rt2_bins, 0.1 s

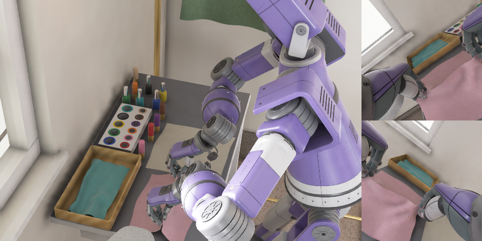R 328 44 64, 0 0 -100, 100 0 0, 0, tips 16 50 121, 21 64 125, 4 63 125, -13 61 122. L 337 221 65, 0 0 -100, -100 1 0, 0, tips 14 -41 126, 21 -54 127, 4 -52 127, -13 -47 122. Base. Camera 66 1254 1281, 17 -76 -63, -97 -25 4

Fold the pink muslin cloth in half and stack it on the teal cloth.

0 130 128 134 128 128 128 255 128 128 128 128 128 128 128 128 128 128 128 128 130 128 134 128 128 128 255 128 128 128 128 128 128 128 128 128 128 128 128 128 128 128
